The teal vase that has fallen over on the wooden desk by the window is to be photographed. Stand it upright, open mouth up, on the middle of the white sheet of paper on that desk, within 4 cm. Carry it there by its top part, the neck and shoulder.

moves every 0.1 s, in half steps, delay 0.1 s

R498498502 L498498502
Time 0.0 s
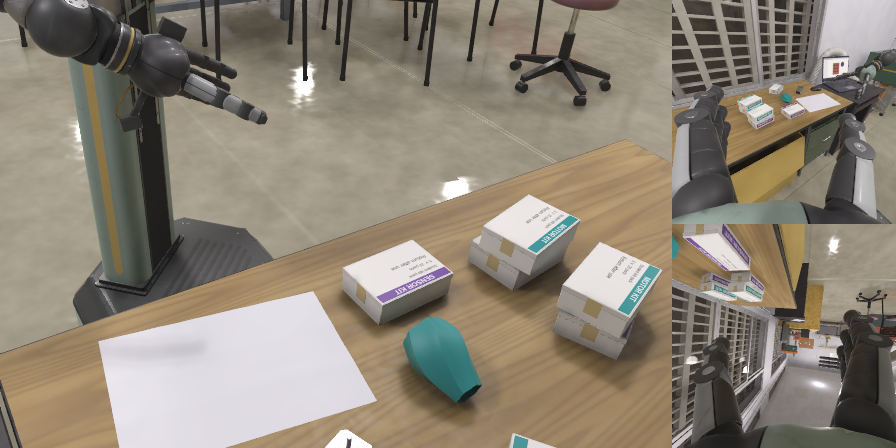C536 R473602460581550529458516589126t500425645i523574647m500574647r477574647e420493457 L553569567498507400400505502126t500576645i523426647m500426647r477426647e505606675

Ri500503499r500503499
Ri500511495r500511495
Ri500520489r500520489
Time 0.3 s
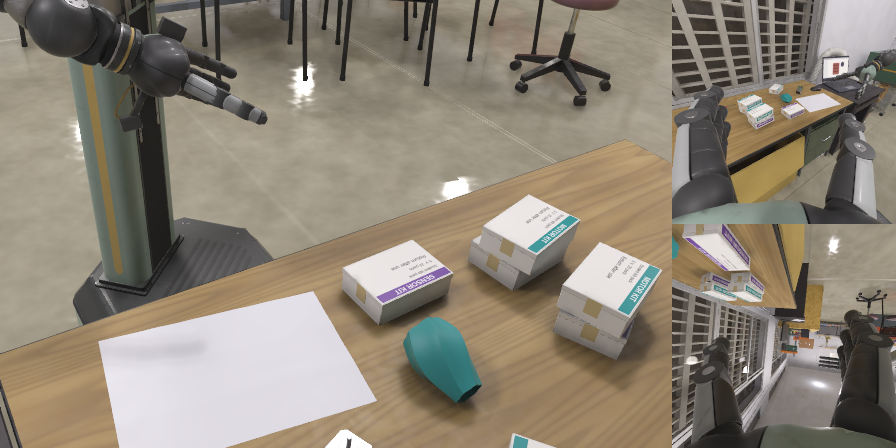C536 R473602460581550529458516589126t500425645i523577645m500574647r477577645e420493457 L553569567498507400400505502126t500576645i523426647m500426647r477426647e505606675

Ri500519489r500519489
Ri500516489r500516489
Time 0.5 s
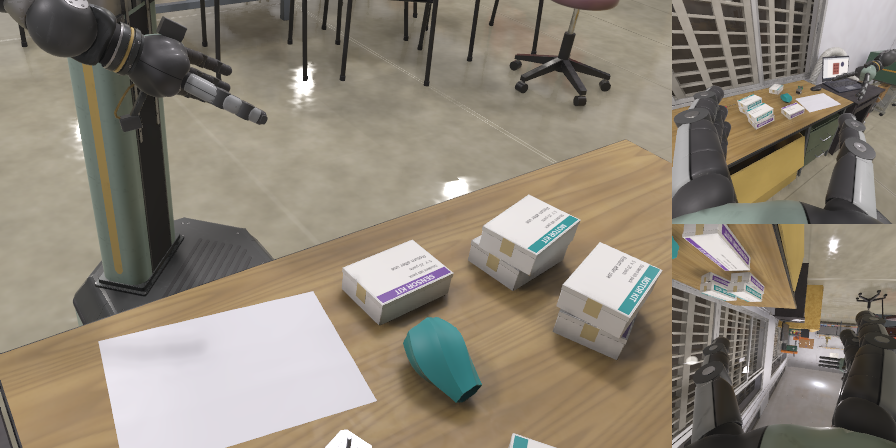C536 R473602460581550529458516589126t500425645i523591638m500574647r477591638e420493457 L553569567498507400400505502126t500576645i523426647m500426647r477426647e505606675

Ri500511491r500511491
Ri500507494r500507494
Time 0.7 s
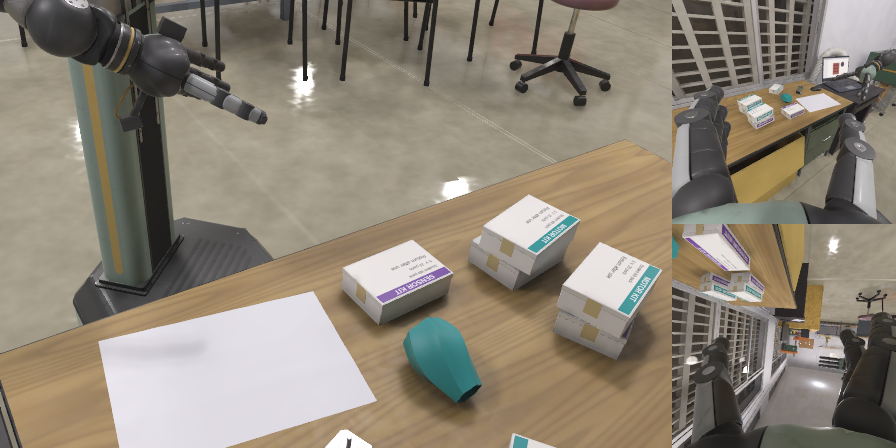C536 R473602460581550529458516589126t500424645i523599632m500574647r477599632e420493457 L553569567498507400400505502126t500576645i523426647m500426647r477426647e505606675

hold
hold
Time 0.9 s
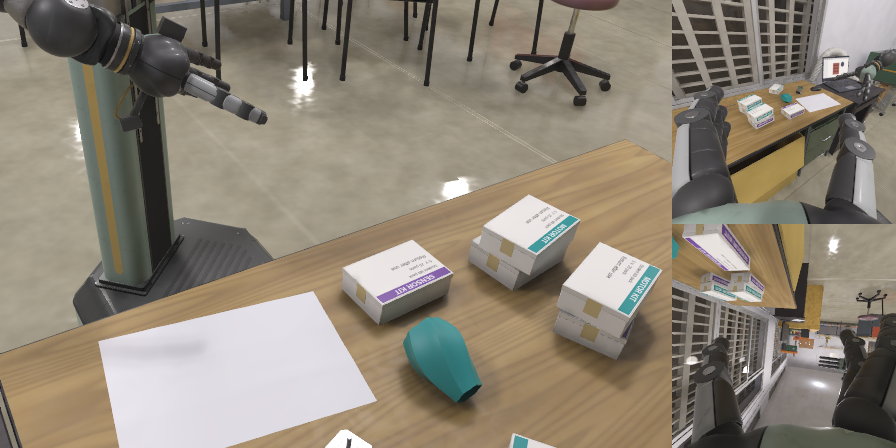C536 R473602460581550529458516589126t500424645i523602630m500574647r477602630e420493457 L553569567498507400400505502126t500576645i523426647m500426647r477426647e505606675

R507502496502504498500t500504500m500496500
R521506485503508493500t500507500m500493500
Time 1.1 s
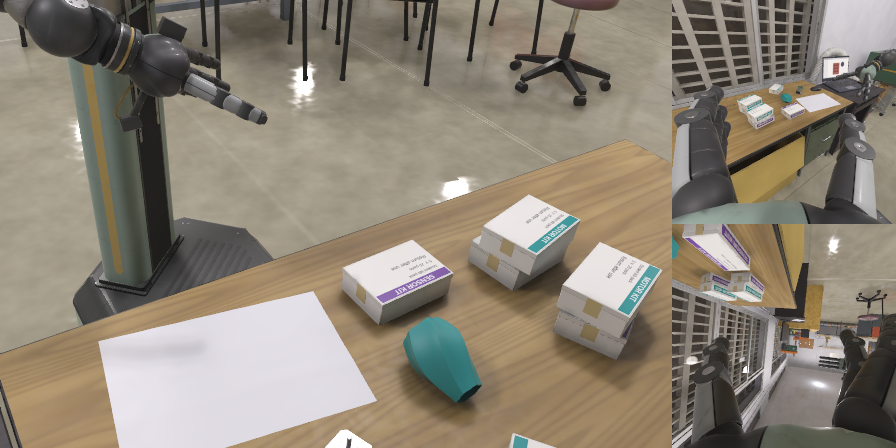C536 R474602460582550529459516590126t500425645i523602629m500572647r477602629e420493457 L553569567498507400400505502126t500576645i523426647m500426647r477426647e505606675

R539510471506516489500t500510500m500491500
R553514460509522484500t500510500m500490500
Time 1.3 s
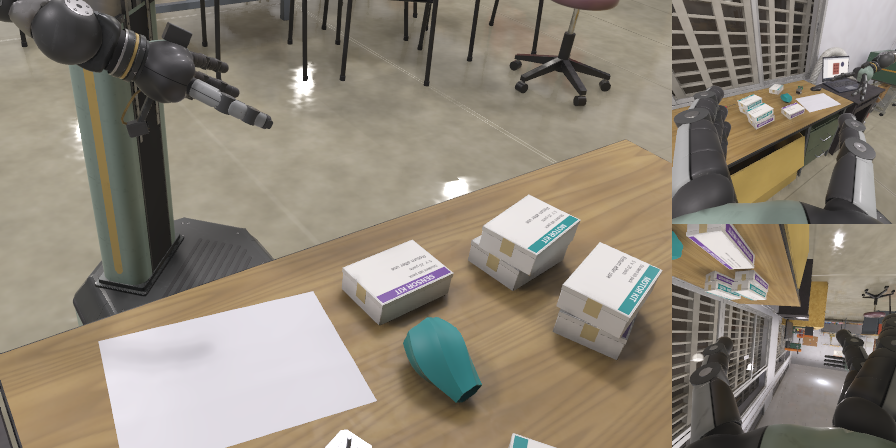C536 R478603456585546525464516592117t500431645i523602629m500566647r477602629e418497455 L553569567498507400400505502126t500576645i523426647m500426647r477426647e505606675

R566512453513528477500t500509500m500490500
R575508449517532472500t500508499m500490499
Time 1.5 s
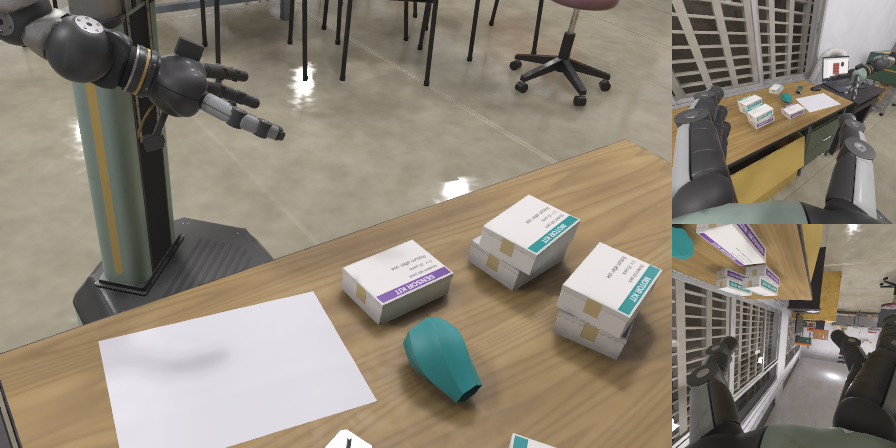C536 R485605451591537519475513596105t500437646i523602629m500560647r477602629e414504450 L553569567498507400400505502126t500576645i523426647m500426647r477426647e505606675

R577502449518534470500t500506499m500489499
R575498449520534469500t500506500m500489500
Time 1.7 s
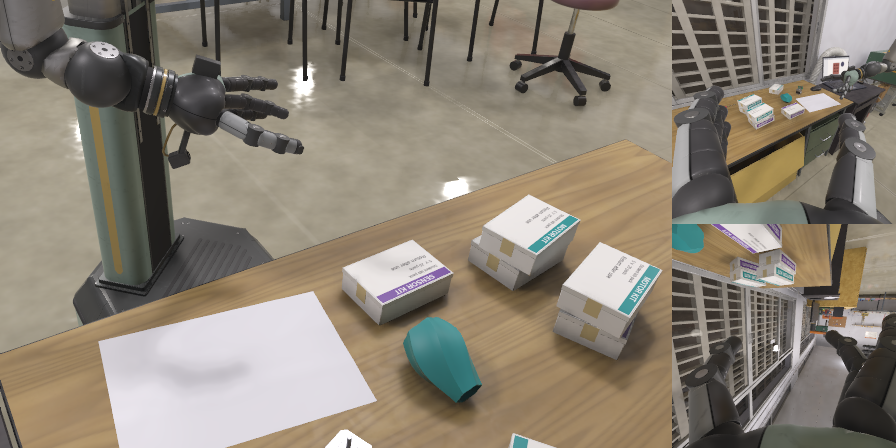C536 R494605445596526510488509599094t500441645i523602629m500553646r477602629e411514446 L553569567498507400400505502126t500576645i523426647m500426647r477426647e505606675

R571490450522534467500t500507500m500489500
R565486449524534466500t500508500m500494500
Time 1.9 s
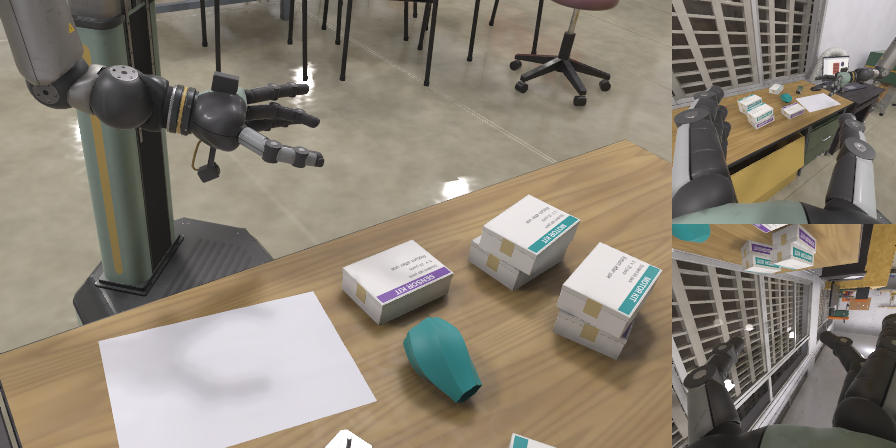C536 R502605439599514499501501600084t500444645i523602629m500546647r477602629e409524443 L553569567498507400400505502126t500576645i523426647m500426647r477426647e505606675

R561482450525534466500t500509500m500495500
R557480451527534466500t500509500m500496500
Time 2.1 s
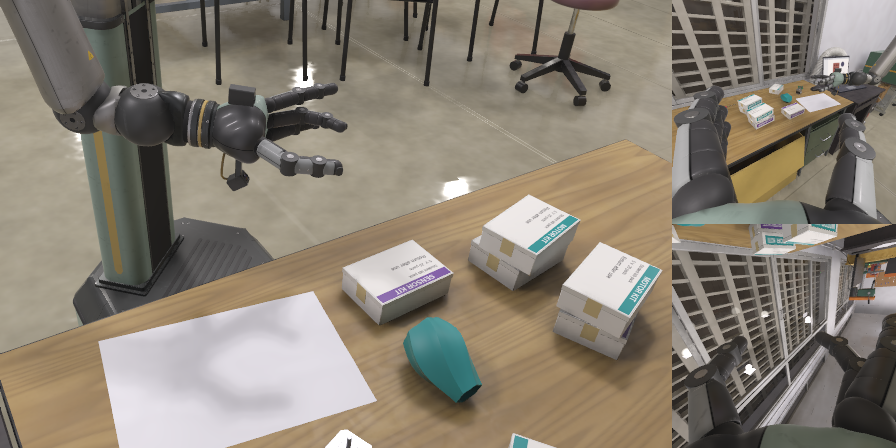C536 R509603433599502488512491599077t500449645i523602629m500544646r477602629e409534441 L553569567498507400400505502126t500576645i523426647m500426647r477426647e505606675

R551476450527532466500t500509500
R545476450529532463500t500501500m500494500
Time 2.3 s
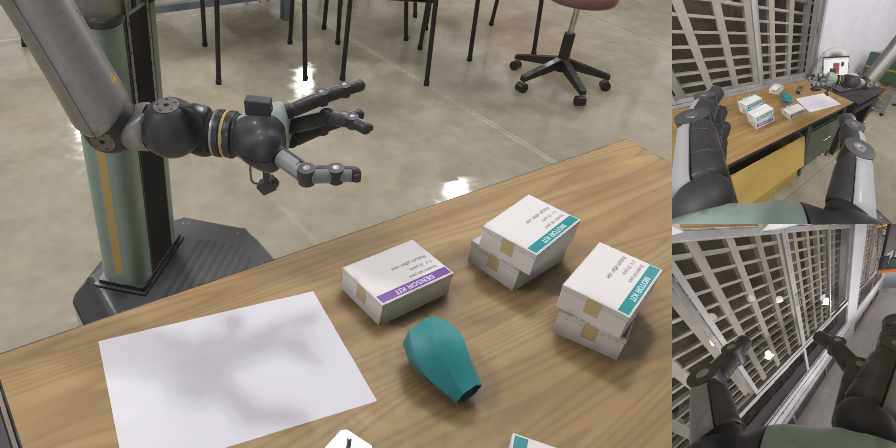C536 R515600427597491476522478595070t500454645i523602629m500541646r477602629e410543440 L553569567498507400400505502126t500576645i523426647m500426647r477426647e505606675

R539478451531530463500t500508499i500497503m500480497r500497503
R535478452533530462500t500499499i500501500m500500501r500501500
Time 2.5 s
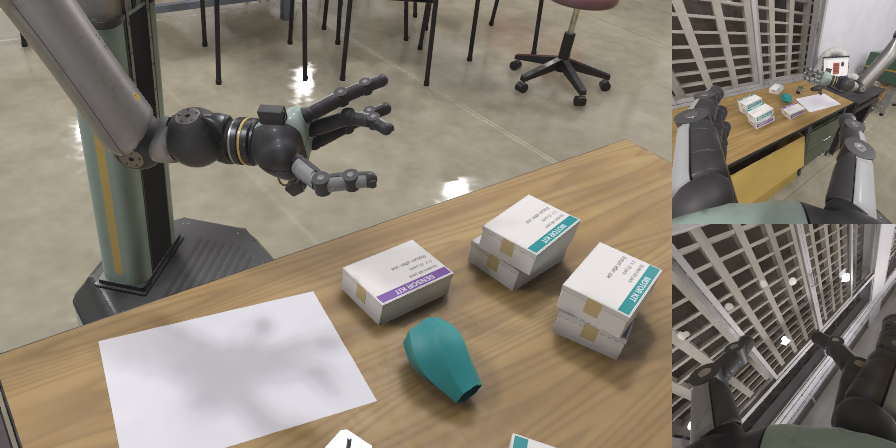C536 R520598422591482464528464589061t500455645i523602630m500534646r477602630e412552440 L553569567498507400400505502126t500576645i523426647m500426647r477426647e505606675

R529478453535530464500t500502500m500506501
R523482454535528464500t500503500m500508501
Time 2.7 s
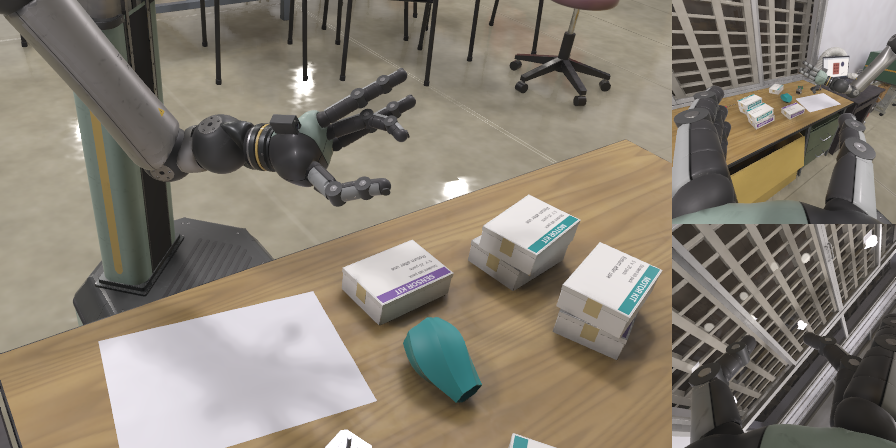C536 R523596416584475451531449580062t500456645i523602629m500536647r477602629e415559440 L553569567498507400400505502126t500576645i523426647m500426647r477426647e505606675

R521484455535528462500t500502500m500504500
R517488455535526462500e530576516
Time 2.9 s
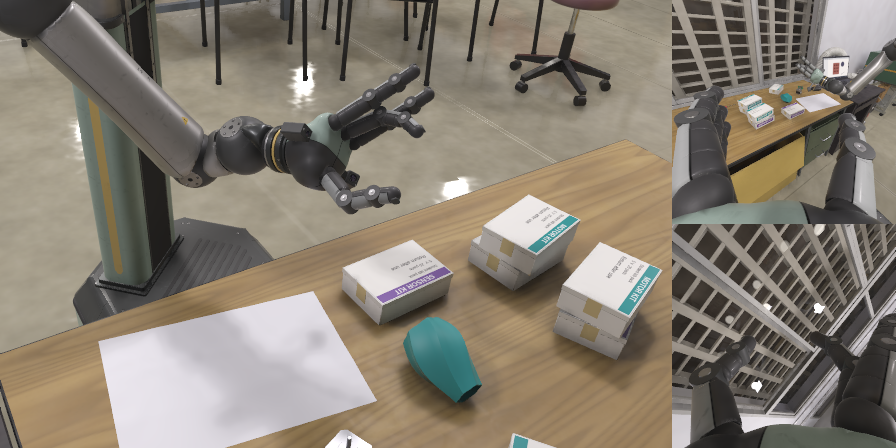C536 R525594410574471440531434569063t500458645i523601630m500539647r477601630e419567441 L553569567498507400400505502126t500576645i523426647m500426647r477426647e505606675

R514492458537524463500e521578522
R510496459537526463500e520582528
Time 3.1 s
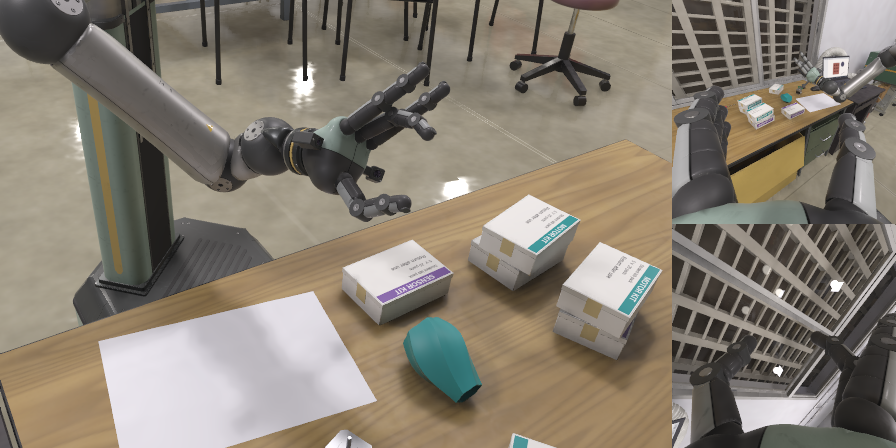C536 R527594405564471429526422556063t500458645i523601630m500539647r477601630e421575443 L553569567498507400400505502126t500576645i523426647m500426647r477426647e505606675

R508498460539526463500e524588536
R508502461540524465500e525590542
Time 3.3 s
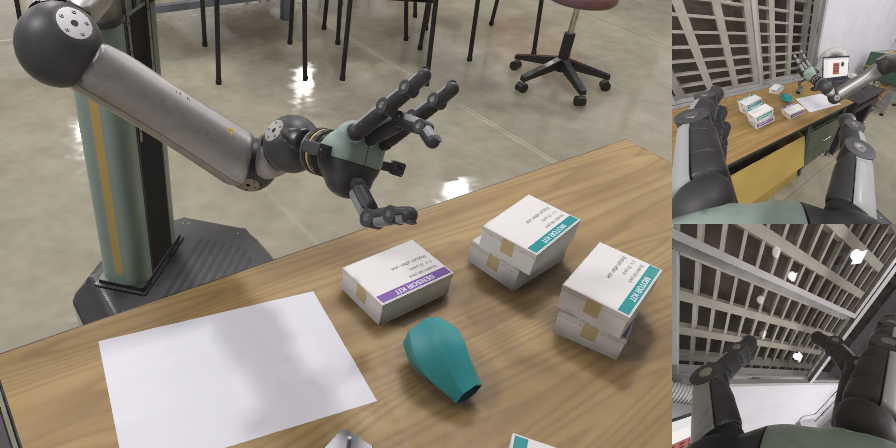C536 R528594400553473419519411542063t500458645i523601630m500540647r477601630e424584447 L553569567498507400400505502126t500576645i523426647m500426647r477426647e505606675

R504508462540524465500e531592551
R503512465540524465500e541588557
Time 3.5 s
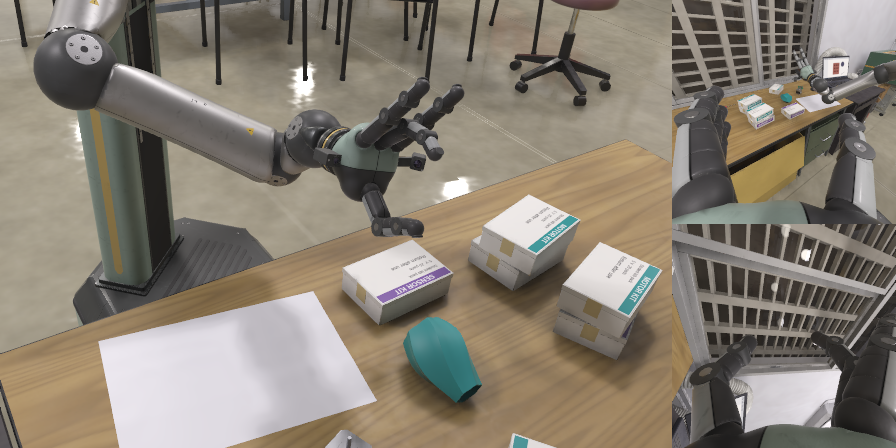C536 R528595395542480412510404527063t500458645i523601630m500540647r477601630e427593452 L553569567498507400400505502126t500576645i523426647m500426647r477426647e505606675

R504516469540522465500e552568552
R504520472540522465500
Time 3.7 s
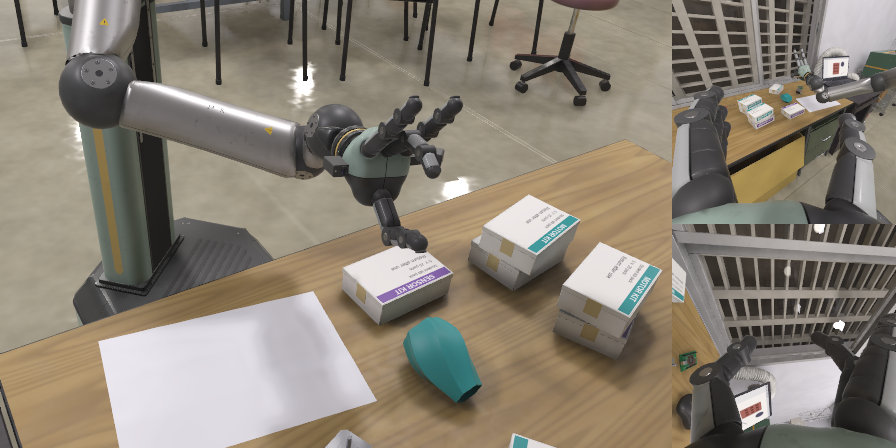C536 R529598392532489406499401511063t500458645i523601630m500540647r477601630e432601458 L553569567498507400400505502126t500576645i523426647m500426647r477426647e505606675

R505524474540522467500
R506528478542522467500
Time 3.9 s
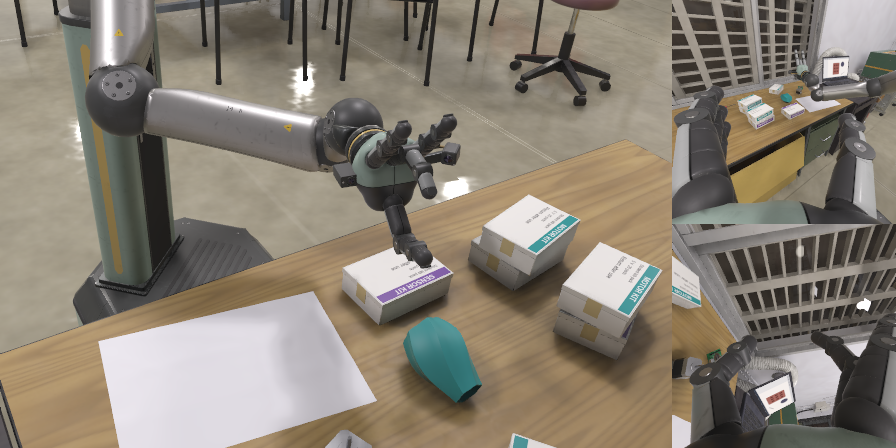C536 R529601388523500403487401497063t500458645i523601630m500540647r477601630e438605462 L553569567498507400400505502126t500576645i523426647m500426647r477426647e505606675

R508532482544522466500
R510534488542522469500
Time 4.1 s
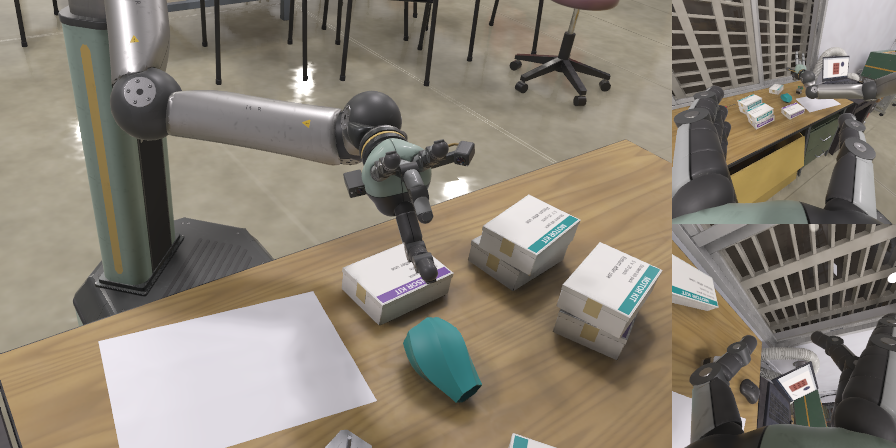C536 R530605386516514402473405482063t500458645i523601630m500540647r477601630e446607466 L553569567498507400400505502126t500576645i523426647m500426647r477426647e505606675

R510538492543522470500e571500528
R513540495545522472500e569492524
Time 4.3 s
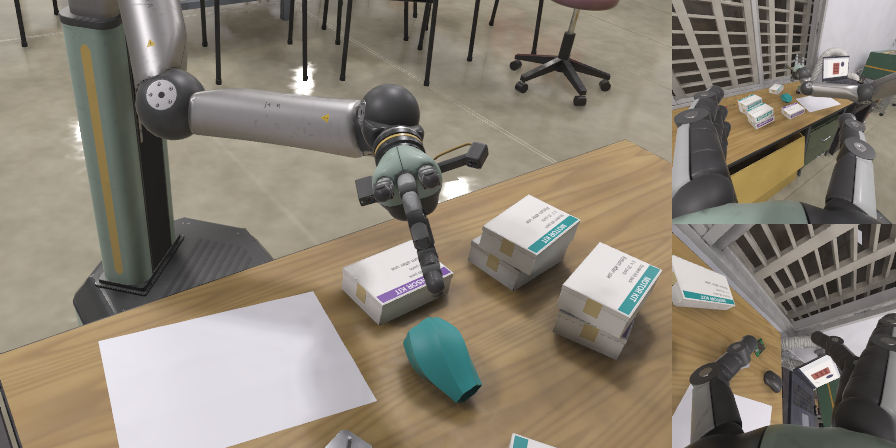C536 R531610385510528404461413471063t500458645i523601630m500540647r477601630e453607469 L553569567498507400400505502126t500576645i523426647m500426647r477426647e505606675

R516542499548522474500e567484518
R517544505548522474500e565482519
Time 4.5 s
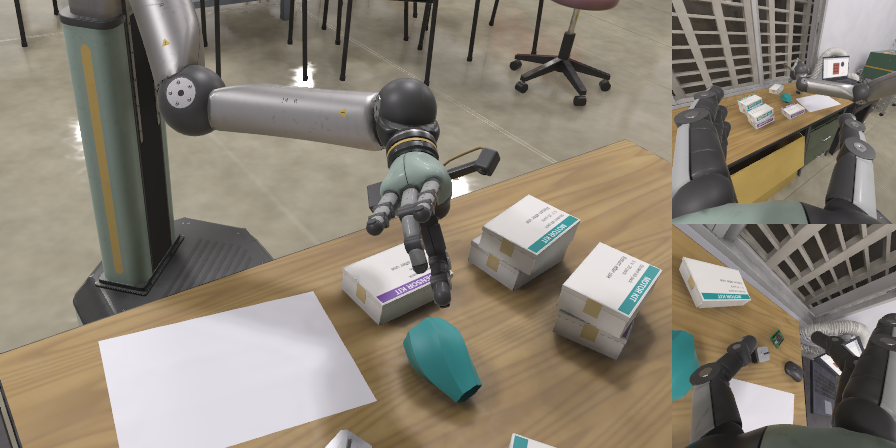C536 R533615385505544410450424460063t500458645i523601630m500540647r477601630e460606471 L553569567498507400400505502126t500576645i523426647m500426647r477426647e505606675

R519546510548522476500
R523546513548520477500
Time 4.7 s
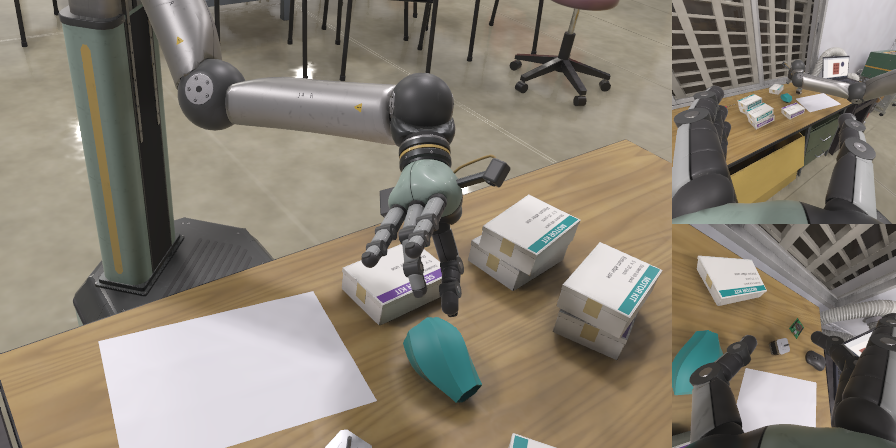C536 R535621386503559419439437452063t500458645i523601630m500540647r477601630e467604473 L553569567498507400400505502126t500576645i523426647m500426647r477426647e505606675

R527544519549520479500
R528544525549520481500
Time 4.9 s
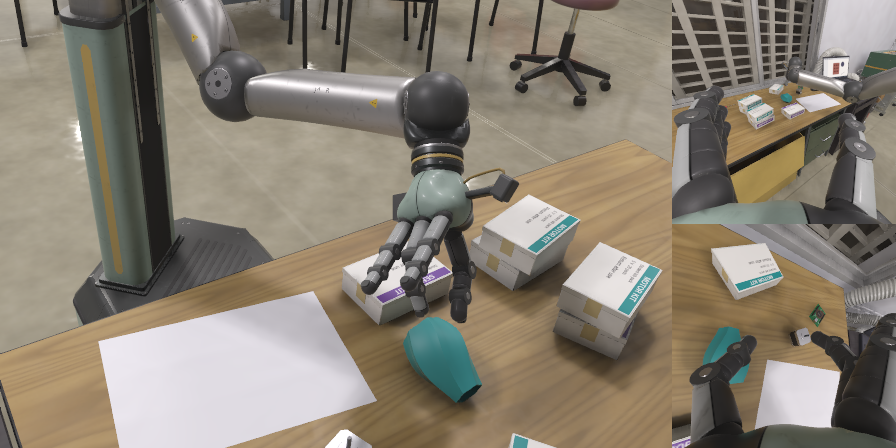C536 R539627388502572431431451447063t500458645i523601630m500540647r477601630e474600475 L553569567498507400400505502126t500576645i523426647m500426647r477426647e505606675

R527538529546516484500
R525532530540514487500
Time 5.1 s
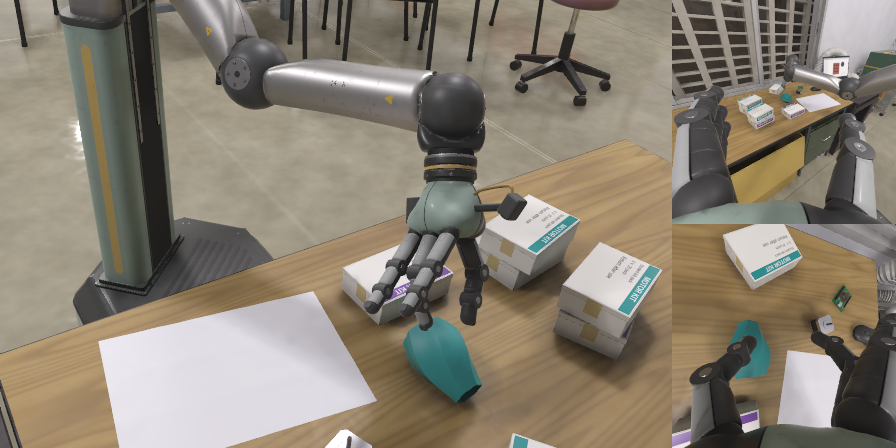C536 R542631392503583444425465444063t500458645i523601630m500540647r477601630e480596477 L553569567498507400400505502126t500576645i523426647m500426647r477426647e505606675

R520524526533512491500
R512516520523508495500
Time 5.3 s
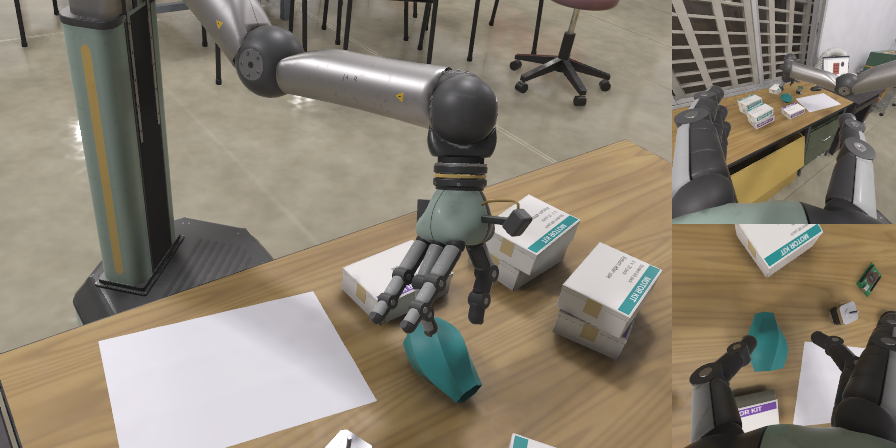C536 R544635395503589455421475444063t500458645i523601630m500540647r477601630e485591477 L553569567498507400400505502126t500576645i523426647m500426647r477426647e505606675

R507508513514502497500
hold
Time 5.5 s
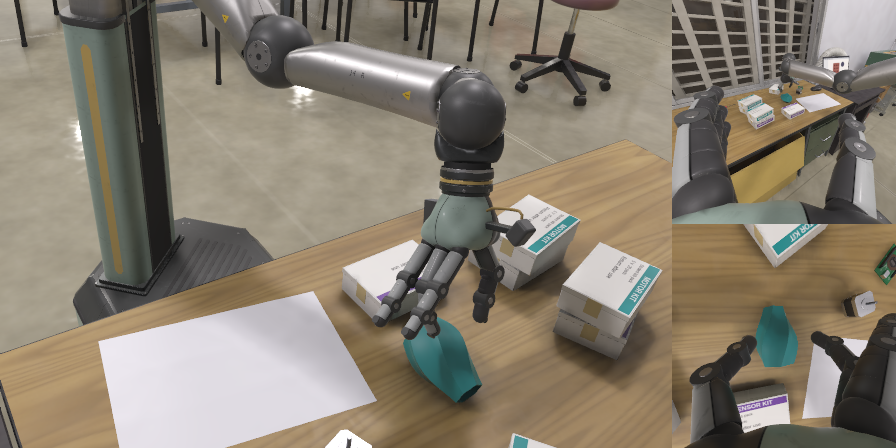C536 R546636396503592461420479444063t500458645i523601630m500540647r477601630e486589477 L553569567498507400400505502126t500576645i523426647m500426647r477426647e505606675

hold
R496496501500500500500
hold
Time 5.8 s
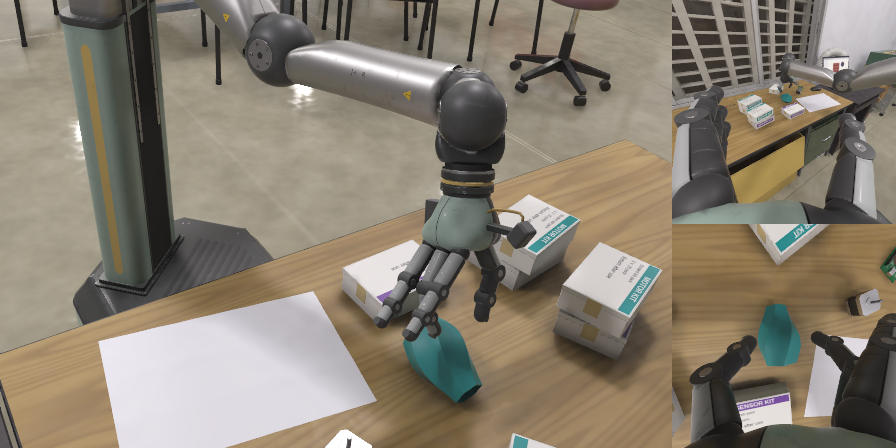C536 R546636396504592461420479444063t500458645i523601630m500540647r477601630e486589477 L553569567498507400400505502126t500576645i523426647m500426647r477426647e505606675

R498502500
R502518498
R505536493t500502500m500498500
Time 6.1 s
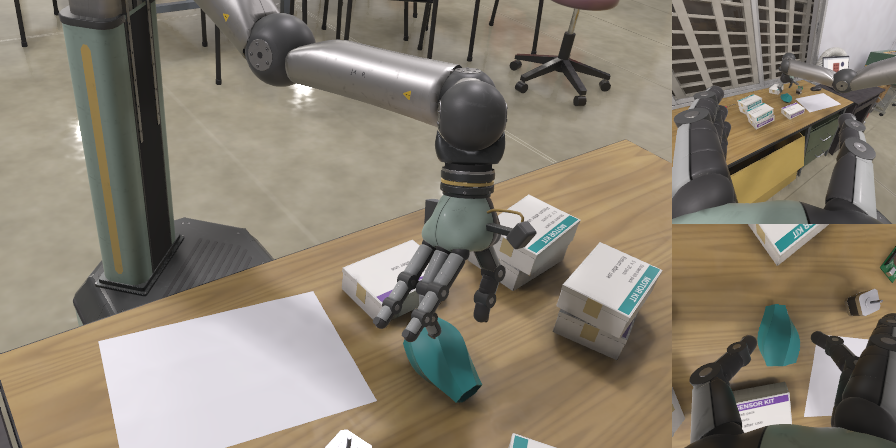C536 R546637396504592461420479444063t500458645i523601630m500540647r477601630e487589478 L553569567498507400400505502126t500576645i523426647m500426647r477426647e505606675

R506550491500498500500t500503500i500501499m500496499r500501499
R508554490t500504500i500498501m500494499r500498501
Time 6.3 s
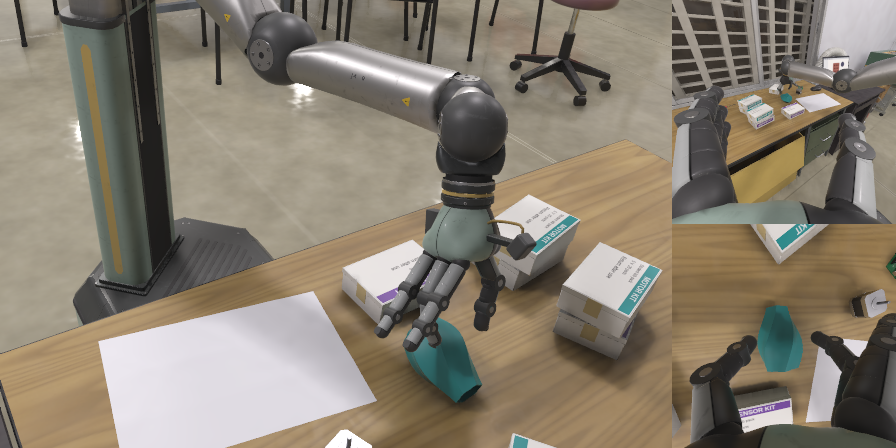C536 R547642395503592461420479443062t500459645i523601631m500539647r477601631e487588478 L553569567498507400400505502126t500576645i523426647m500426647r477426647e505606675

R506546491500498500500t500501500i500502498m500499500r500502498
R502534491i500504496r500504496
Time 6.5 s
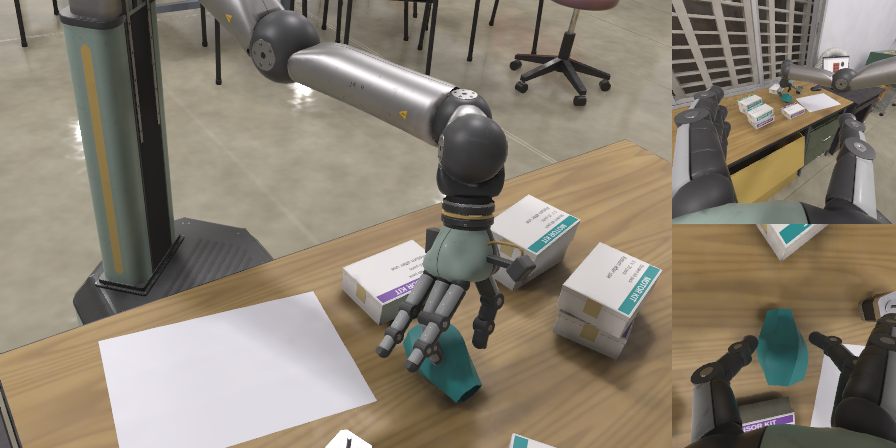C536 R548648394503592462421479443057t500461645i523599633m500535646r477599633e488587478 L553569567498507400400505502126t500576645i523426647m500426647r477426647e505606675

R498522492i500504496r500504496
R499516494i500504496r500504496
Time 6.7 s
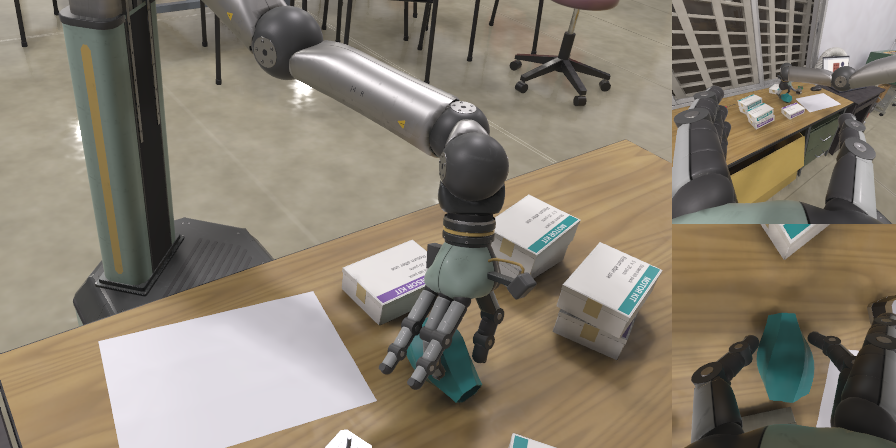C536 R548652393503592462421479442058t500461645i523599632m500536647r477599632e489586477 L553569567498507400400505502126t500576645i523426647m500426647r477426647e505606675

R499510496m500501500
R497508497i500504496r500504496
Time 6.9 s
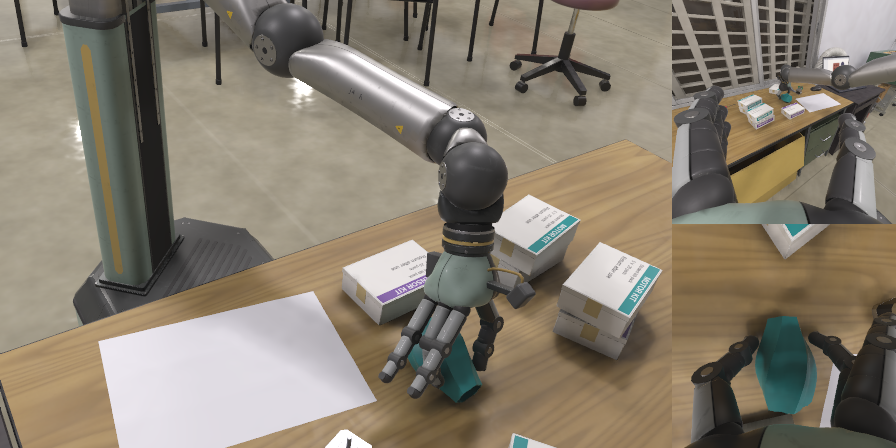C536 R548654392503592462421479442058t500461645i523599632m500537647r477599632e489584477 L553569567498507400400505502126t500576645i523426647m500426647r477426647e505606675

hold
hold
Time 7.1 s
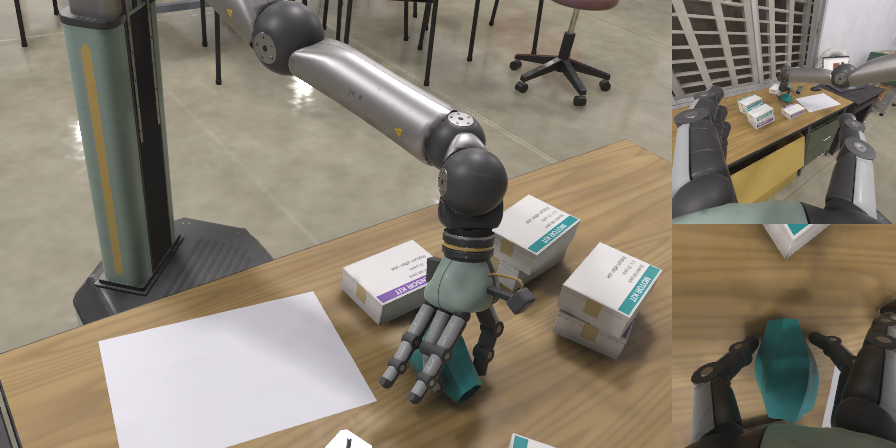C536 R548655391503592462421479442059t500461645i523599632m500537647r477599632e489584476 L553569567498507400400505502126t500576645i523426647m500426647r477426647e505606675

hold
Rt500502500i500504496m500498500r500504496
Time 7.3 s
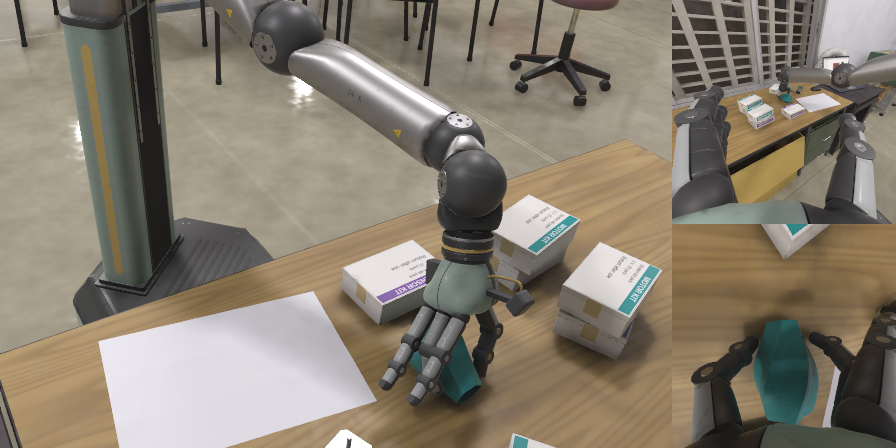C536 R548655391504592462421479442058t500461645i523599633m500537647r477599633e489584476 L553569567498507400400505502126t500576645i523426647m500426647r477426647e505606675

Rt500505500m500495500
hold
Rt500505500i500504496m500495500r500504496
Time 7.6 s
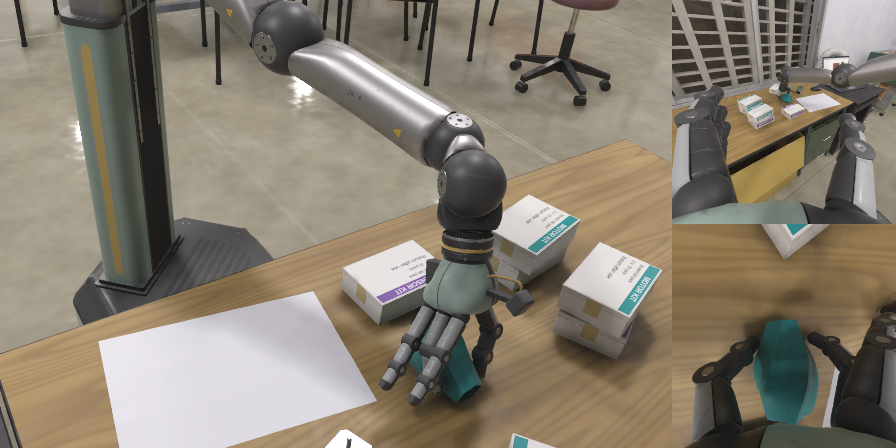C536 R548655391504592462421479442052t500464645i523598633m500534647r477598633e489584476 L553569567498507400400505502126t500576645i523426647m500426647r477426647e505606675

Rt500505500m500495500
Rt500505500m500495500
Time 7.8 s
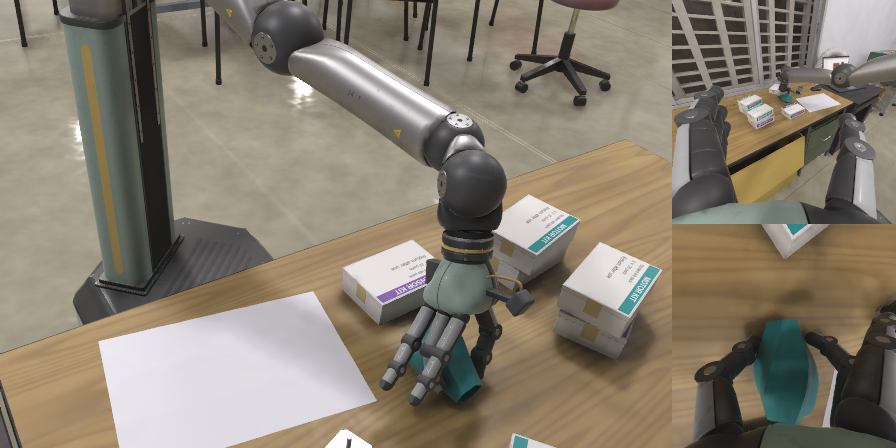C536 R548655391504592462421479442047t500466645i523598633m500531647r477598633e489584476 L553569567498507400400505502126t500576645i523426647m500426647r477426647e505606675

Rt500505500m500495500
Rt500501500m500499500
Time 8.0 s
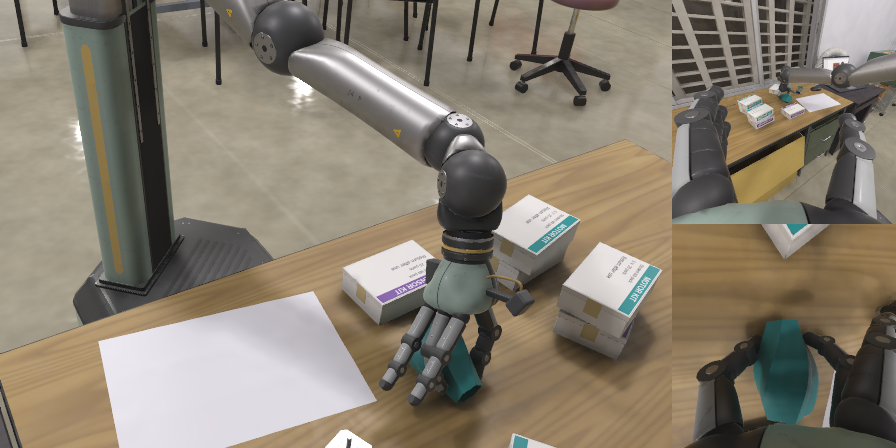C536 R548655391504592462421479442043t500468645i523598633m500529647r477598633e489584476 L553569567498507400400505502126t500576645i523426647m500426647r477426647e505606675

Rt500503499i500503497m500494498r500503497
Ri500501499r500501499
Rt500504499i500499500m500494499r500499500
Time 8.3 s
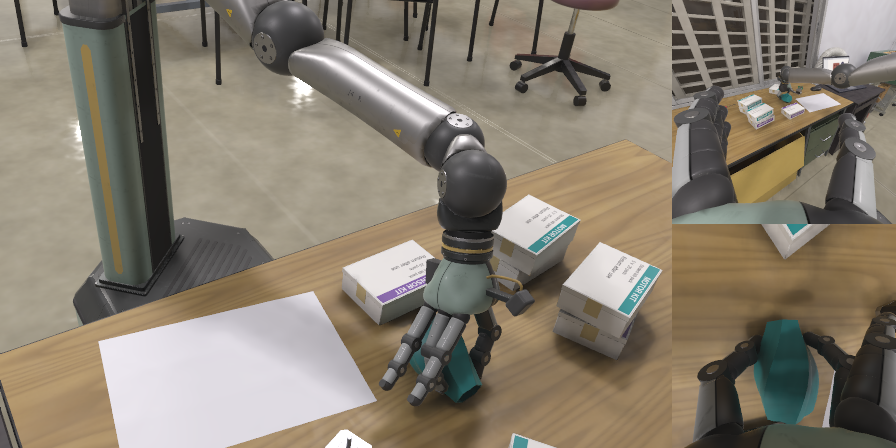C536 R548655391504592462421479442043t500468645i523597634m500528646r477597634e489584476 L553569567498507400400505502126t500576645i523426647m500426647r477426647e505606675

Ri500499501r500499501
hold
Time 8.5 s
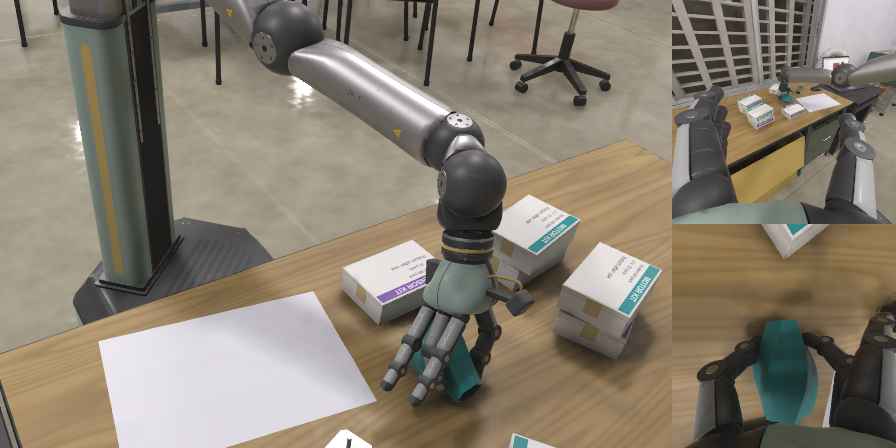C536 R548655391504592462421479442042t500468645i523595636m500528646r477595636e489584476 L553569567498507400400505502126t500576645i523426647m500426647r477426647e505606675

Ri500501499r500501499
hold
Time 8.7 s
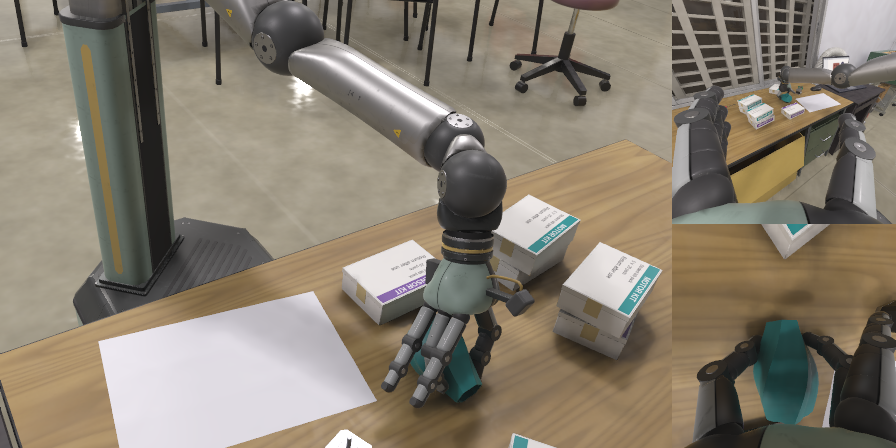C536 R548655391504592462421479442042t500468645i523595636m500528646r477595636e489584476 L553569567498507400400505502126t500576645i523426647m500426647r477426647e505606675

hold
Ri500498501r500498501
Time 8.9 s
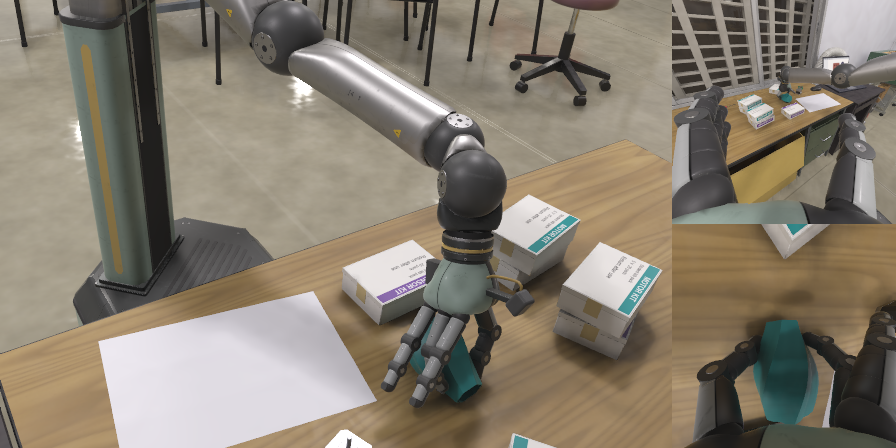C536 R548655391504592462421479442042t500468645i523595636m500528646r477595636e489584476 L553569567498507400400505502126t500576645i523426647m500426647r477426647e505606675

R495496505i500497502r500497502
R495494505i500496502r500496502
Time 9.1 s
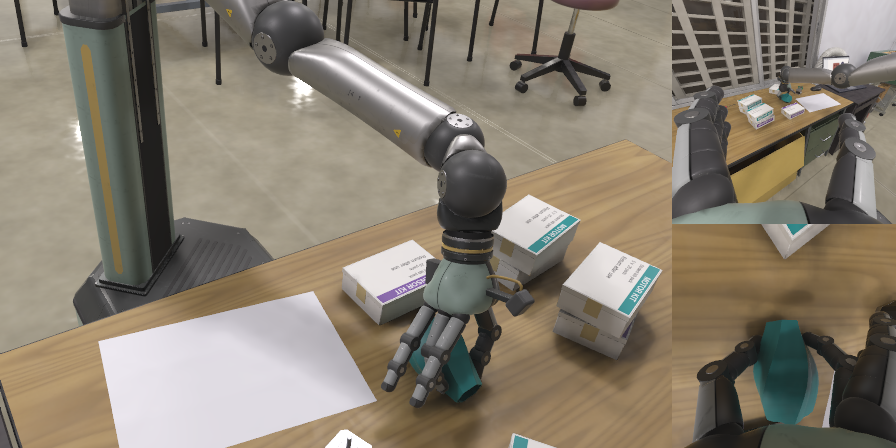C536 R548655391504592462421479442042t500468645i523593637m500528646r477593637e489585477 L553569567498507400400505502126t500576645i523426647m500426647r477426647e505606675

Ri500496502r500496502
hold
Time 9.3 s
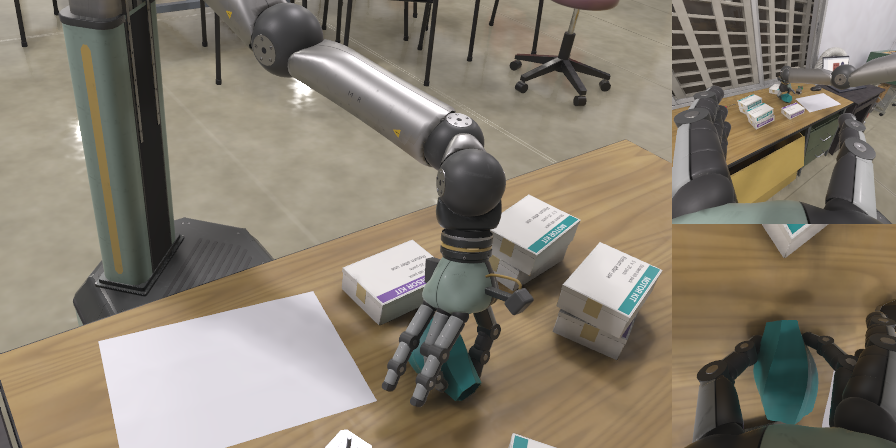C536 R548654391504592462421479442042t500468645i523590638m500528646r477590638e488585477 L553569567498507400400505502126t500576645i523426647m500426647r477426647e505606675

hold
R497496503500498498500
R497494503
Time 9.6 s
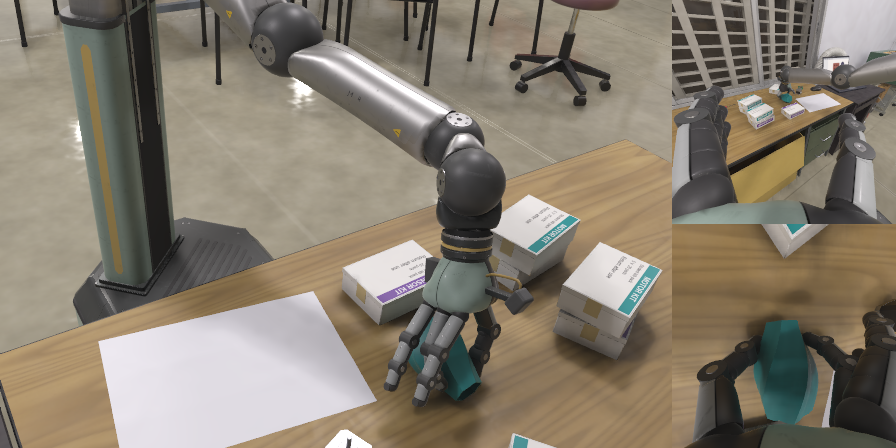C536 R548654391504592462421479442042t500468645i523589639m500528646r477589639e488586477 L553569567498507400400505502126t500576645i523426647m500426647r477426647e505606675

R497492505
R495486505500500498500
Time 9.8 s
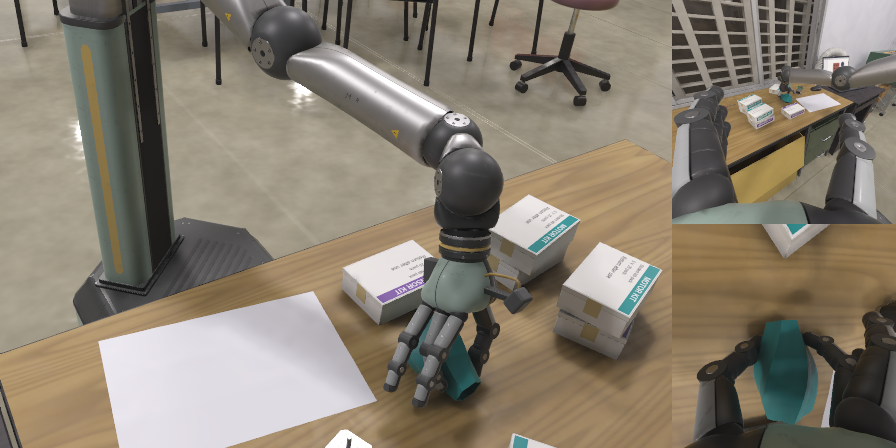C536 R548654391505592462421480442042t500468645i523589639m500528646r477589639e488586477 L553569567498507400400505502126t500576645i523426647m500426647r477426647e505606675

R493484508501502496500
R493480508503502495500
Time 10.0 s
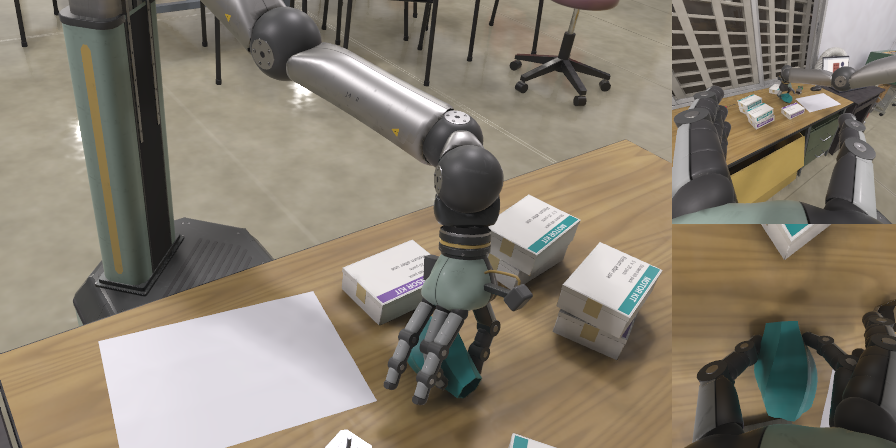C536 R548653392506592462421481442042t500468645i523589639m500528646r477589639e487588478 L553569567498507400400505502126t500576645i523426647m500426647r477426647e505606675

R493476508505502493500
R491472506506502491500
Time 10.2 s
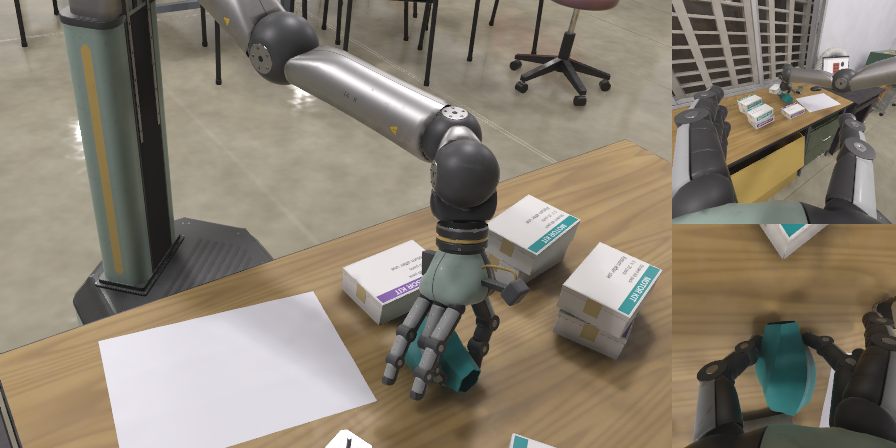C536 R547651392507593463420483442042t500468645i523589639m500528646r477589639e487590479 L553569567498507400400505502126t500576645i523426647m500426647r477426647e505606675

R490468508505502487500
R491466508505502485500
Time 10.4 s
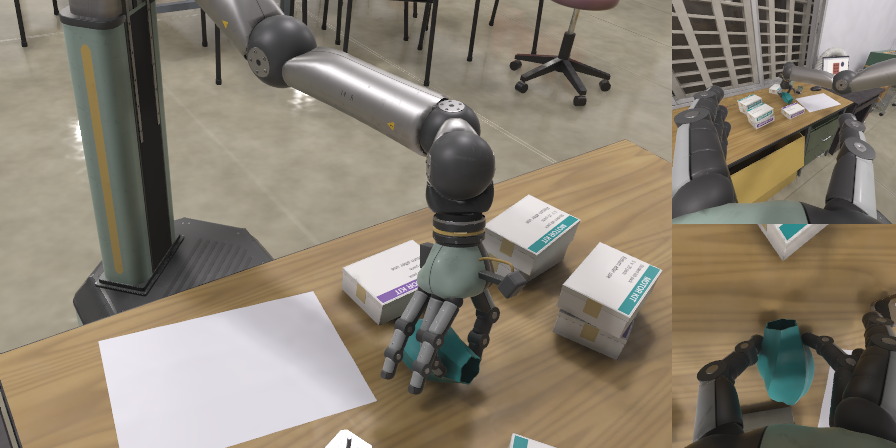C536 R547648393511593465419488443042t500468645i523589639m500528646r477589639e486592479 L553569567498507400400505502126t500576645i523426647m500426647r477426647e505606675

R492470510501502484500
R492472510492502479500
